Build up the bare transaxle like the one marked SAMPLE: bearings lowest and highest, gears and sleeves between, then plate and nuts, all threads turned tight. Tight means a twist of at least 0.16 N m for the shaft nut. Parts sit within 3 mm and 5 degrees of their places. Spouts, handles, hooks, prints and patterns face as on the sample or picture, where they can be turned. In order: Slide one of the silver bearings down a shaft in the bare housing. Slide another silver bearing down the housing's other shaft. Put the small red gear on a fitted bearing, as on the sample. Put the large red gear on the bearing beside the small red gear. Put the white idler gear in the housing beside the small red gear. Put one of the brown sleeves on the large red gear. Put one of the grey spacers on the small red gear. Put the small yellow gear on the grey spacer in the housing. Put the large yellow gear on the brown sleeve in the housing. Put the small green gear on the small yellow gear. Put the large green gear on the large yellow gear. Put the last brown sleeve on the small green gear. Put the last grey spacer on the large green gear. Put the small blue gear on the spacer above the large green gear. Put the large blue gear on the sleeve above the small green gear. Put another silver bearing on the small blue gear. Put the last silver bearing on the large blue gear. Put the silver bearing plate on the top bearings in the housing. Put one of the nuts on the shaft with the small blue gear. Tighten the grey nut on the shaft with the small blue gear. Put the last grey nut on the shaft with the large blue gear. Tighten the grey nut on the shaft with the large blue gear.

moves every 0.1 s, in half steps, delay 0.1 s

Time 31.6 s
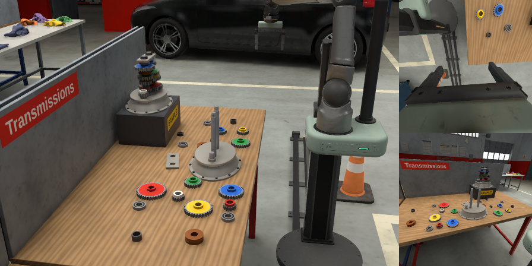C524 R581630790500600500401500515110e647564728

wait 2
R497494500502502501500
R496484499504504501500
R491476498507504501500e497496485
R488468495509506502500e499496483
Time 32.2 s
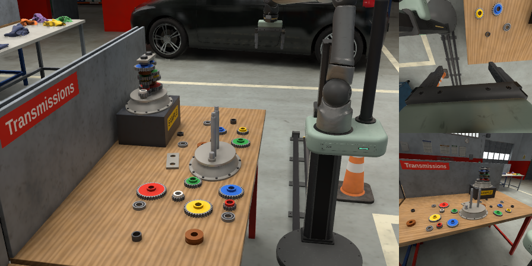C524 R581628790499600502401499517110e647564726

R484458494510508503500e494494474
R478452492513510503500e488492468
R474448488516512503500e483492464
R469446484516512503500e479492461
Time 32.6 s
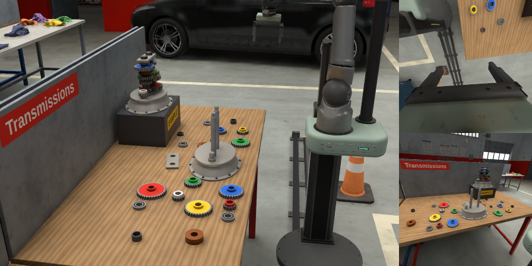C524 R577619788497599510403495522110e645562721

R463446479516512503500e474494459
R454448477517514504500e467496459
R448454474516514503500e459498459
R441462471514514502500e452500464
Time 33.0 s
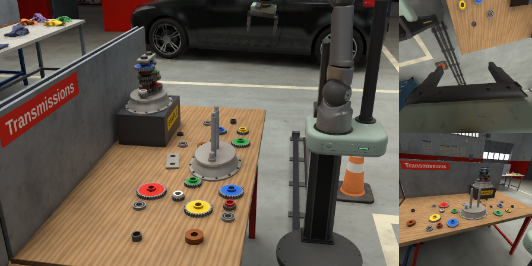C524 R569607784496597523406489531110e639561712

R433472471514514502500
R428484473513516500500e438506474
R420496471510514501500e436510482
R422512478507514501500e434514491
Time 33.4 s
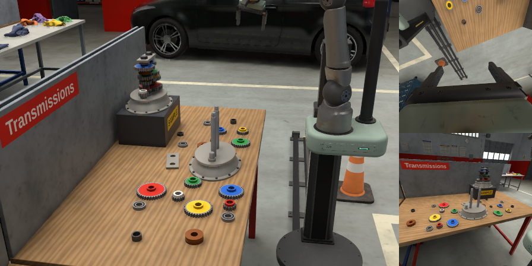C524 R554600778499594534410484540110e627562705

R421526482504514501500e432518500
R420538486502514501500e431520510
R423548492497514500500e433522519
R429556497494514500500e437526530
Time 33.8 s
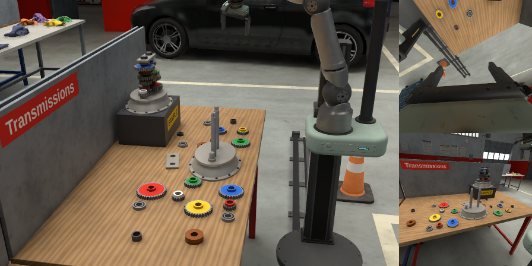C524 R537606773502593537415482549110e611566705

R433564501490514502500e442528537
R438566505489514504500e448530542
R445566508486516504500e456530549
R456566512485516505500e463530553
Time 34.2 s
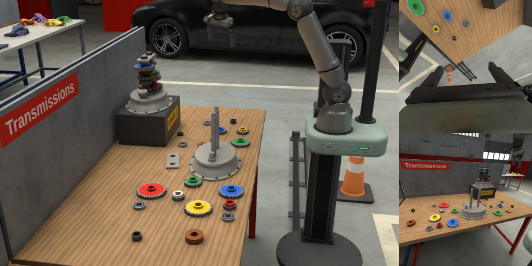C524 R522619773505595531421485560110e598572712

R463560513485516505500e470530553
R468554512482516506500e474530554
R473550516482516506500e481528553
R479544516484514507500e487526549
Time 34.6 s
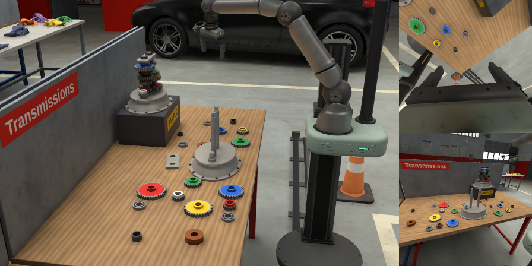C524 R513633776505598518430491571110e590579724

R483536514486514507500e492522546
R485528514488512505500e495520540
R490522512488510505500e497516534
R494518510489508504500e499514526
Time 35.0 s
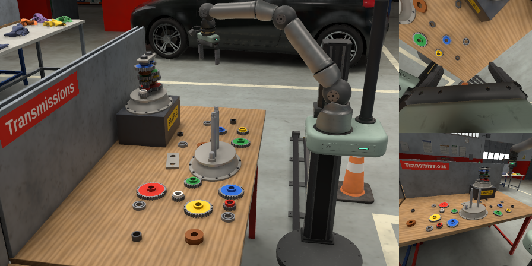C524 R509641779502600506439497579110e588584735

R496512507493506505500e499508520
R496508505496504502500e501506511
Re500504506
hold
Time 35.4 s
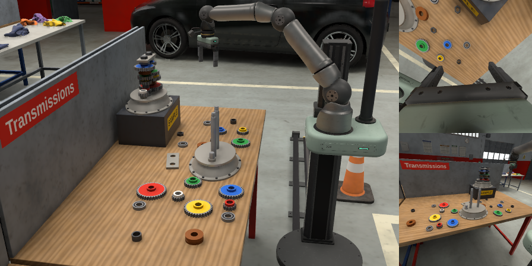C524 R507644781500600500443500582110e588586739

hold
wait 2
R500502500
R500510500e501510498
R500522500e501522498
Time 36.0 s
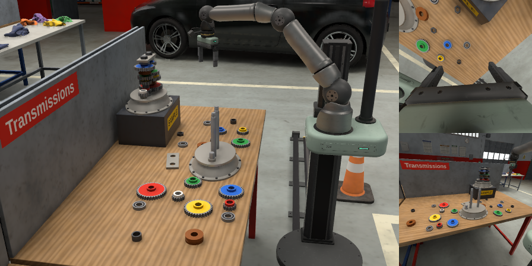C524 R507645781500600500443500582110e588587739

R500530500e501532498
R500538500e500536500
R500546500e502538501
R500546500e502538501
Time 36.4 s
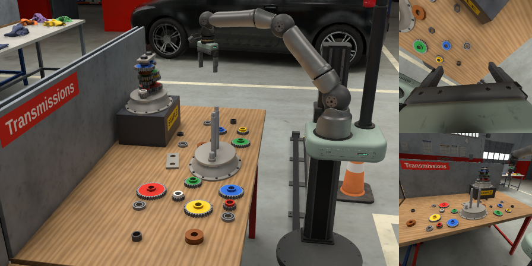C524 R507653781500600500443500582110e588593739

R500540500e501538498
R500538500e501538498
R500538500e501538498
R500536500e500538500
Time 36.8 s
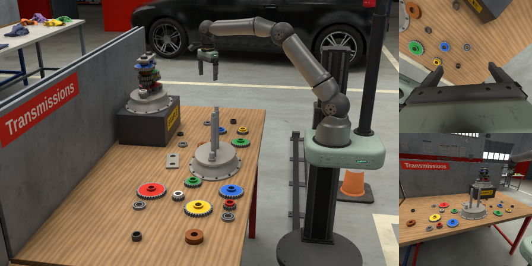C524 R507662781500600500443500582110e588601739

R500538500e500538500
R502538501e500538500
R500536500e500538500
R500536500e500538500
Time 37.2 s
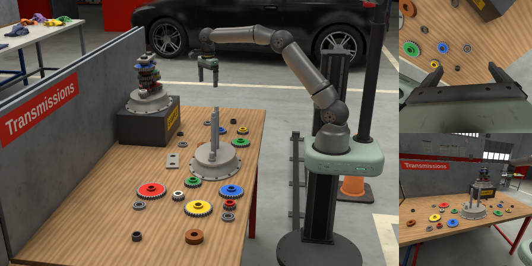C524 R508670781500600500443500582110e588610739

R500540500e500538500
R500538500e500538500
R500538500e500538500
R500536500e500538500
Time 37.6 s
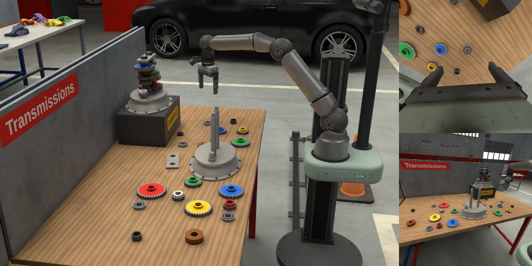C524 R507679781500600500443500582110e588618739

R500536500e500538500
R500538500e500538500
R500540500e500538500
R500538500e500538500
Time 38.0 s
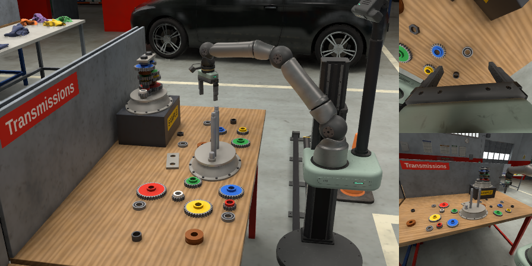C524 R507687781500600500443500582110e588627739

R500536500e500538500
R500538500e500538500
R500536500e500538500
R500528500e500538500
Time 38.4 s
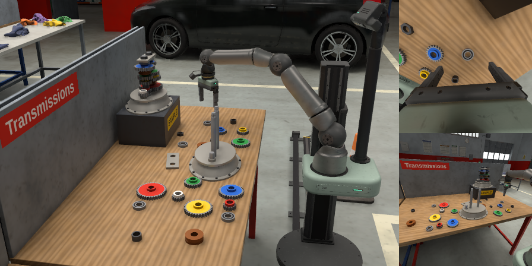C524 R507696781500600500443500582110e588636739

R500516500e500530500
R500508500e500514500
hold
hold
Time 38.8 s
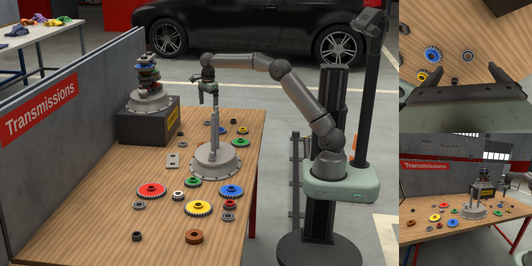C524 R507699781500600500443500582110e588642739

R500520500500504500460
R500538500500510500460
R500544500500512500460
R500542500502512501500
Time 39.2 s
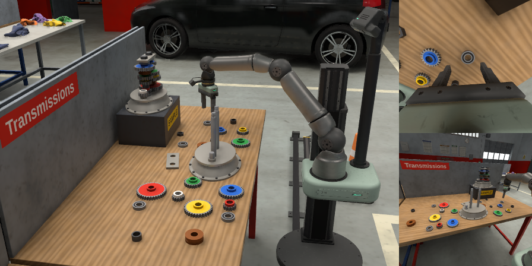C524 R507704781500600500447500585070e588642739

R500528500
R500510500500502500500
hold
hold
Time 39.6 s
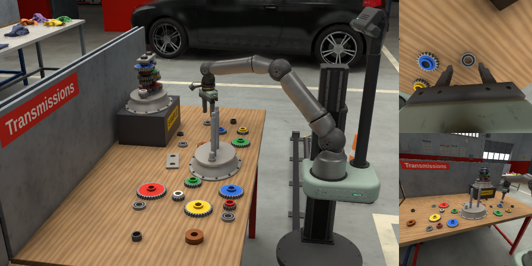C524 R507709781500600500451500587062e587642739

hold
R500500500500508500500
R500500500500516500500
R500500500500512500500
R500500500500506500500
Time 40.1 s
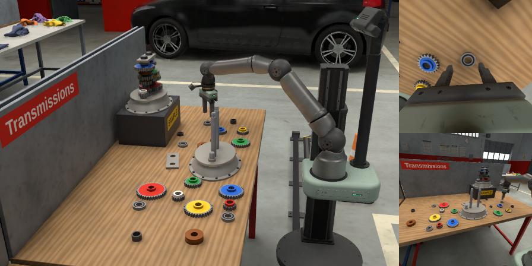C524 R507709781500600500456500590062e587642739

hold
hold
hold
R500502500500508500500
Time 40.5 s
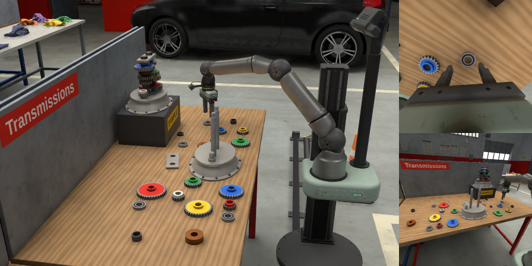C524 R507709781500600500458500591062e587642739

R500502500500516500500
R500500500500512500500
R500500500500506500500
hold
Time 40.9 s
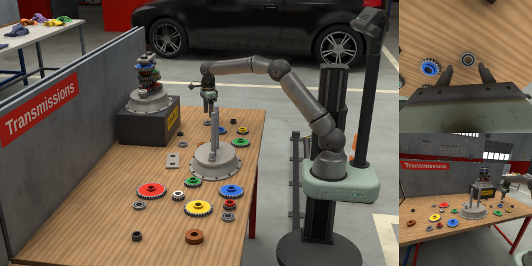C524 R507709781500600500466500594062e587642738

hold
hold
R499500502500508500500
R499498502500516500500
R500500500500512500500
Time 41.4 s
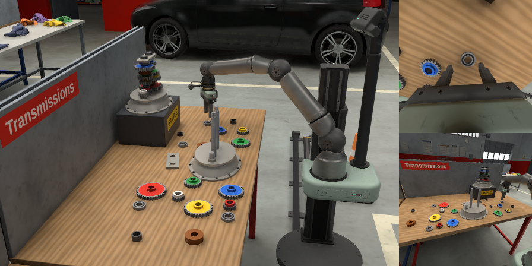C524 R507709781500600500469500595062e587642738

R501500498500506500500
hold
hold
hold
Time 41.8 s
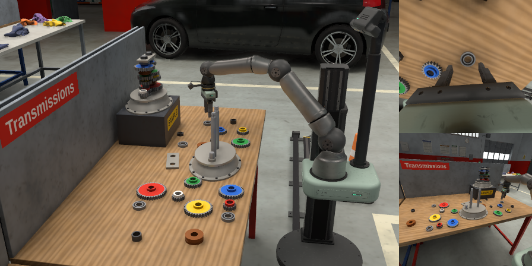C524 R507709781500600500475500597062e586642738

R498518506
R495536509
R495540509
R499534504
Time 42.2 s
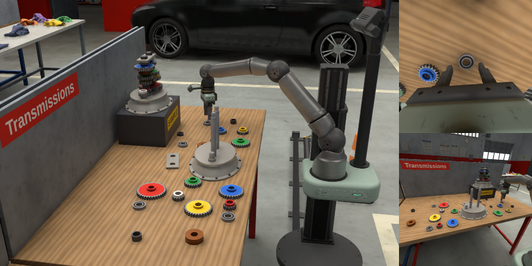C524 R507714782500600500475500597062e586643739

R499528502
R500524500
R500522500
R500522500
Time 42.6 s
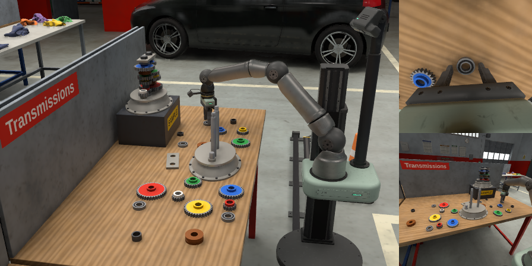C524 R507720783500600500475500597062e584644739

R500514500
hold
hold
R500500500500500500460
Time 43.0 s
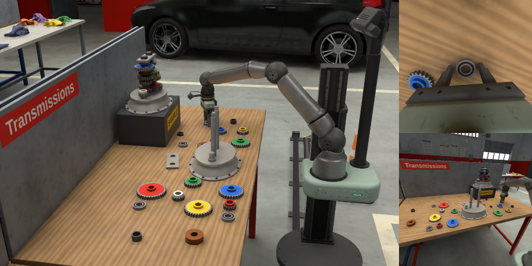C524 R507723783500600500475500597062e584645740

R500500500500500500460
R500500500500500500460
R500500500500500500490
R500496500500500500490
R500476497500500500490
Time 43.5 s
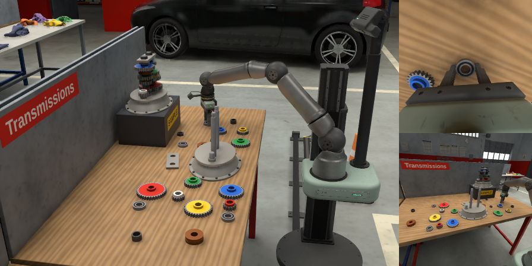C524 R507723783500600500475500597046e584645740

R499450492500502500500
R502432470500504500500
R504424446500506500500
R506428426500510500500
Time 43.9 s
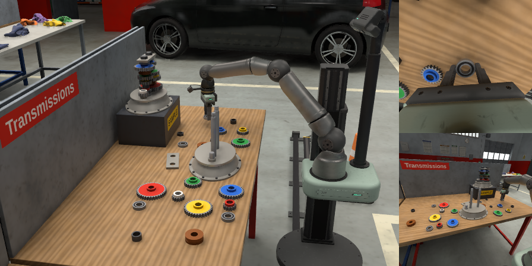C524 R507711778500600500477500597046e586642737

R506438416500512500500
R506442413500510500500
R507444411498510499500e528470464
R507444411498510499500e527474465
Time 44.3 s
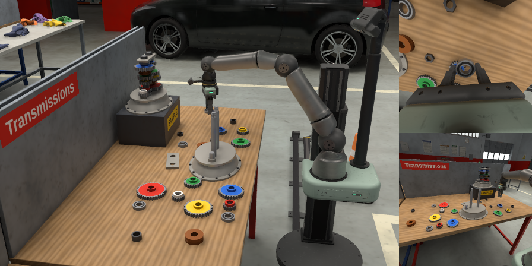C524 R508697759500600501485499599046e592633727

R508444414500512500500e524478463
R506442413500512500500
R506442416498510499500
R506440413500510500500
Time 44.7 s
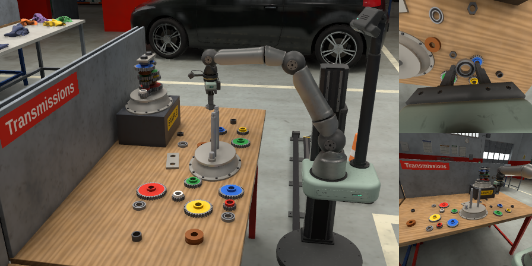C524 R510684740500600501494499600046e597628718

R508440414500510500500
R506442416500510500500
R505442417500512500500
R506444413498512499500
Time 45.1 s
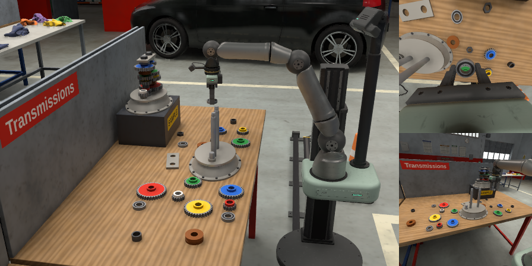C524 R512671721500600501502499600046e601625711

R506448410497510500500
R507454409500510500500
R508460404500512500500
R508470402500512500500
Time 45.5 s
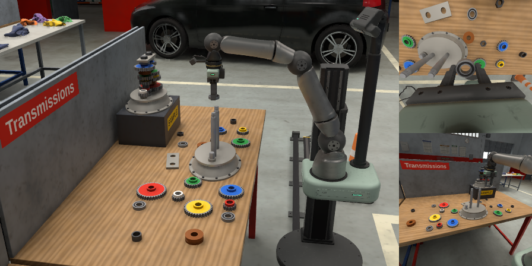C524 R513660701500600501511499599046e601625705

R508480404500510500500
R508496420500508500500
R505510441498506499500
R502512470
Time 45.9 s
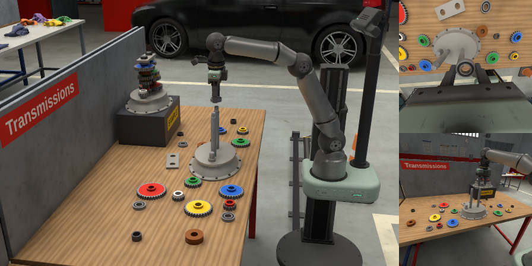C524 R515657682500600501518499598046e600625698

R499506492499502502500
R500502500
R500500500500500500500
hold
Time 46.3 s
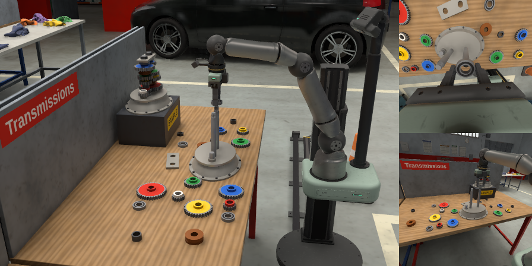C524 R515658679500600500519500598046e601625697

hold
hold
R502514501e505496510
R503528503
R500530503
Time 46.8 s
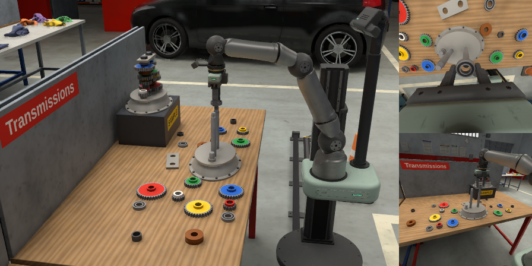C524 R515660679500600500519500598046e601625698

R500526500
R500522500
R500518500500500500510
R500510500500500500508
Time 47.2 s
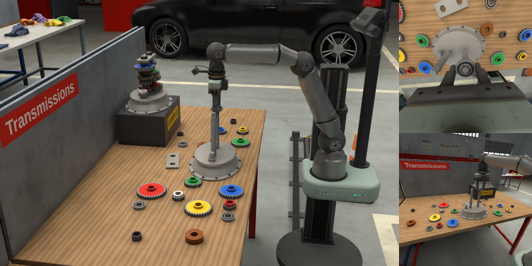C524 R515666680500600500519500598046e602624699

R500504500
hold
R500498500
R500482500
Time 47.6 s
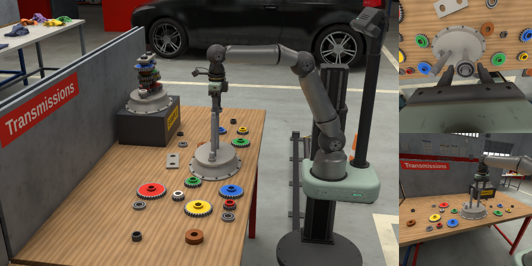C524 R515667680500600500519500598056e603624699

R500470500
R500476500
hold
R500498500
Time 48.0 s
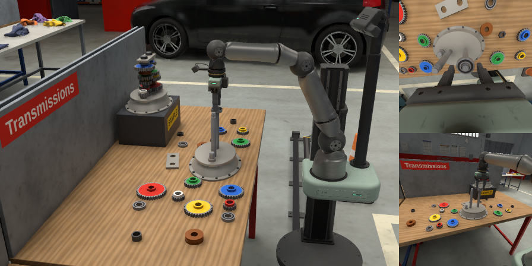C524 R515663680500600500519500598054e602624699

R500498500500500500474
hold
hold
hold
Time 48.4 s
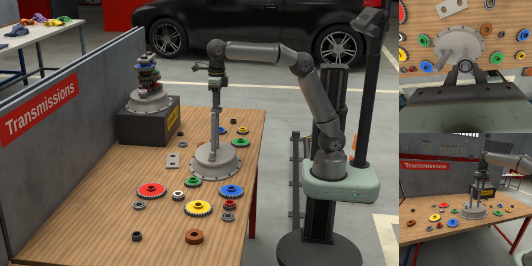C524 R515662680500600500519500598028e602624698

hold
hold
R500512500
R500524500
R500528500
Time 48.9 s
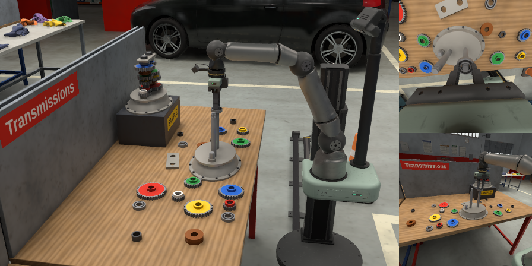C524 R515664680500600500519500598028e602624699

R500532500
R500544500
R500556500
R500562500
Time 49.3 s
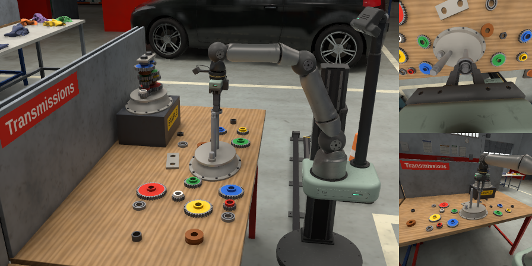C524 R515666680497600500519501598028e603623699

R500562500
R500560500501500496500
R500556500503500500500
R497548500502500510500
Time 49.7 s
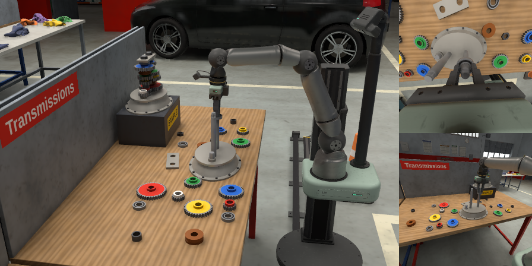C524 R515672680496600500519500598028e605623699

R497536500504500520500
R499504502507500532500
R497500500508500536500
R497500500507500538500
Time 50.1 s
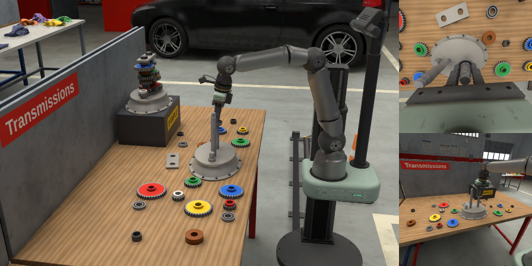C524 R515677680478598504519500598028e613620699

R497500500507500538500
R497500500507500538500
R496500502508500536500
R496502502508500536500
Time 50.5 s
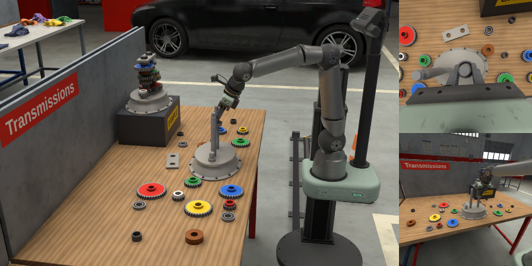C524 R514678680451587510519500598028e627617699

R497508500507500535500
R500542500505500522500
R500578500501500508500
R500592500
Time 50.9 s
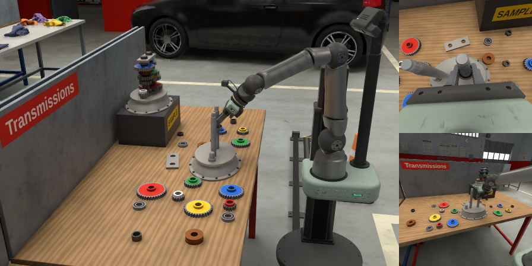C524 R514683680434574513519500598028e635616700

R500588500500500500500
R500568500
R499548502
R499534502
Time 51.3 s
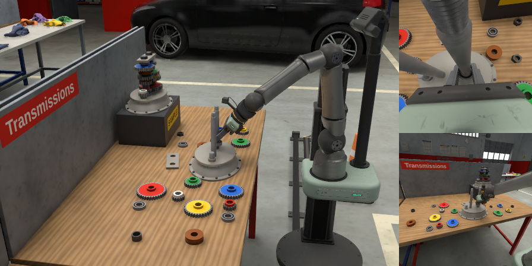C524 R514700680434574513519500598028e630616699

R499536502
R499546502
R499554502
R499554502
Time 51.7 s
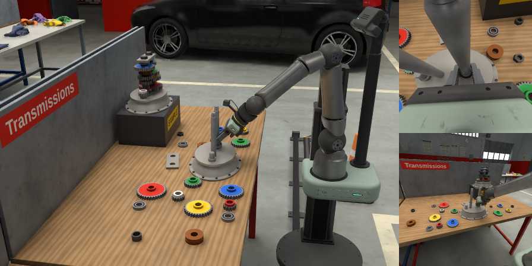C524 R514702680432572513519501598028e629616698

R499548502
R499542502
hold
hold
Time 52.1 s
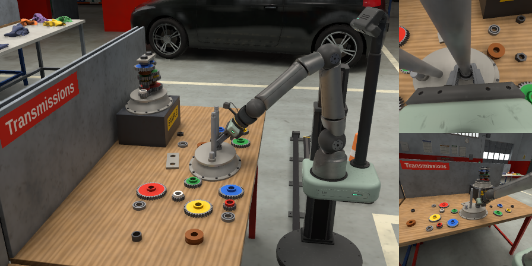C524 R514704680431572513519500598028e627616698

R500514503
R506490502
R539468504
R566454512500498494533
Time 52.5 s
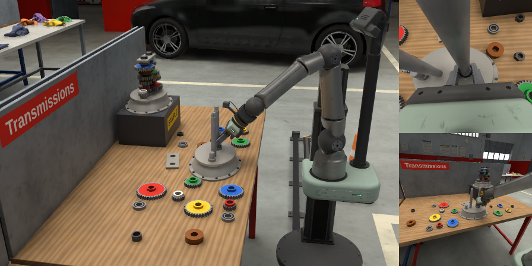C524 R515702680434574513519500598028e629617698

R560474546499496489500
R533498578497496485500
R496510591496496483500
R467512588496496486500
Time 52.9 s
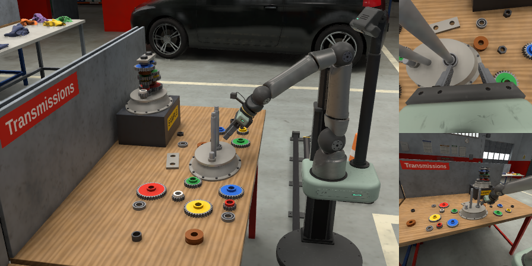C524 R525698692440579510516500599061e642615702

R442514580497498485500
R427512567499500486500
R416514552497502485500e397516501
R411516540499502483500
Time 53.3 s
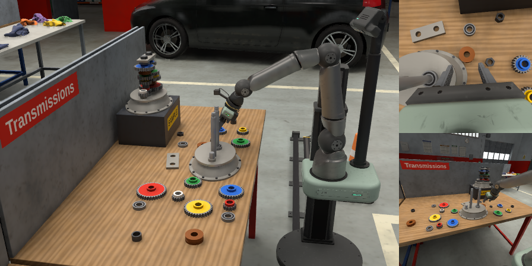C524 R512701708449586508516500599061e628616702

R406514533499502483500
R404514523497502485500
R407516526498502487500
R413522525498502487500
